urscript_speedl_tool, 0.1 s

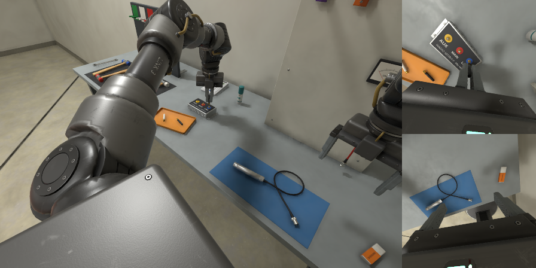R 337 351 256, 0 100 0, 60 0 -80, 110. L 37 467 731, 0 100 0, 99 0 -13, 7. Camera 544, 0 68 73, 100 0 0

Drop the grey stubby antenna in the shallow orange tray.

speedl(in_tool([0.000, 0.000, 0.000, 0.00, 0.00, 0.00]), a=5) # right
rq_move(0) # right
speedl(in_tool([-0.042, -0.061, -0.046, -0.23, -0.49, -0.60]), a=5) # left
rq_move(255) # left
